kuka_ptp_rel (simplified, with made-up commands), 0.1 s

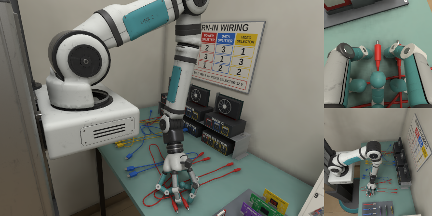R joints 1 56 133 -87 34 -21, 308 -143 803, -17 -55 -82, -37 81 -46, 35, tips 0 -28 145, 29 -10 146, 16 22 108, 12 -17 93, -25 -8 108. Torso joints 780. Base. Camera -40 -470 1305, 55 75 -36, 82 -58 6

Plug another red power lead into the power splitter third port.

GRIP(29.1)
SET_thumb({thumb_x 0.0, thumb_y 8.1, thumb_z -1.0})
SET_index({index_x -7.1, index_y 2.6, index_z -2.5})
